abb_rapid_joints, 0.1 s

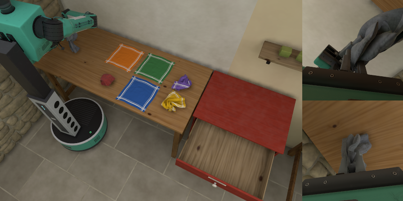R joints 61 3 -95 69 -112 67 -90, 552 105 983, -1 15 -99, -35 -93 -13, 11. L joints -18 -7 -4 97 107 -19 91, 525 108 1013, 94 -34 -5, 28 84 -46, 10. Torso joints 937. Base. Camera -707 -1181 2385, 48 20 -85, 33 -94 -4
T_ROB_R: MoveAbsJ [60.6,3.5,-95.0,69.4,-112.3,66.5,-89.7], vmax, fine, tool0;
T_ROB_R: g_MoveTo 11.0;
T_ROB_L: MoveAbsJ [-17.8,-6.9,-3.8,96.7,106.6,-18.8,91.1], vmax, fine, tool0;
T_ROB_L: g_MoveTo 9.6;
Set_torso [937.2];
Set_base [0.0,0.0,0.0];

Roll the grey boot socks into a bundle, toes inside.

T_ROB_R: MoveAbsJ [60.5,3.6,-94.9,69.6,-112.3,66.2,-89.7], vmax, fine, tool0;
T_ROB_R: g_MoveTo 8.0;
T_ROB_L: MoveAbsJ [-18.2,-7.7,-2.9,96.6,106.1,-20.8,86.2], vmax, fine, tool0;
T_ROB_L: g_MoveTo 14.6;
Set_base [0.0,0.1,0.0];
